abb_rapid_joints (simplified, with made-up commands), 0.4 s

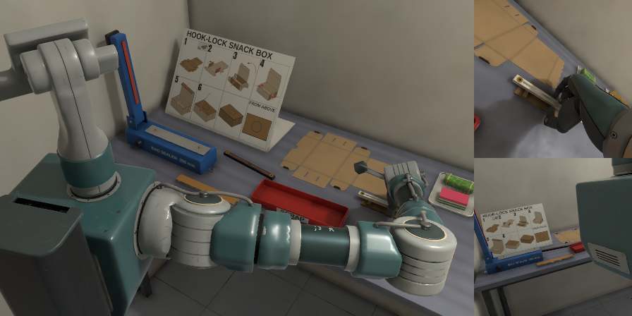R joints 63 84 -81 86 67 -38 34, 524 -535 12, 1 0 -100, 94 -33 1, 12, tips 18 28 107, 17 66 108, 6 43 74, -10 40 66, -21 39 59. Torso joints 633. Camera -384 -351 860, 75 20 -63, 25 -97 -1
MoveAbsJ [62.6,83.5,-80.7,85.5,67.0,-38.0,34.0], v10, fine, tool0;
g_MoveTo 12.4;
Set_thumb [17.6,27.5,106.6];
Set_index [17.5,66.5,107.9];
Set_middle [6.2,43.3,73.9];
Set_ring [-9.7,40.2,65.8];
Set_little [-21.0,39.4,59.3];
Set_torso [632.7];

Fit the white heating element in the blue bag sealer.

MoveAbsJ [62.6,83.4,-80.7,85.4,67.0,-38.1,34.0], v10, fine, tool0;
g_MoveTo 4.2;
Set_thumb [17.7,32.5,106.6];
Set_index [18.0,59.2,108.0];
Set_middle [6.2,43.7,73.3];
Set_ring [-9.8,40.1,65.8];
Set_little [-21.3,39.5,58.7];
